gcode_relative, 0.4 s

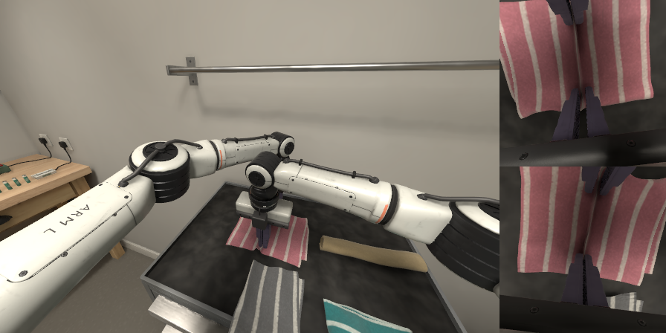R 483 69 978, 12 -1 -99, -8 -100 0, 2. L 602 56 978, 0 0 -100, 8 100 0, 11. Base. Head 15 28. Camera 158 24 1399, 85 23 -47, 26 -97 0

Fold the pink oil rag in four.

T1 G91 G1 X0.9 Y0.1 Z-0.9 A0.3 B0.4 C0.1 S33.2
T2 G91 G1 X-1.0 Y-0.2 Z-0.1 A-0.3 B0.1 C0.0 S32.8
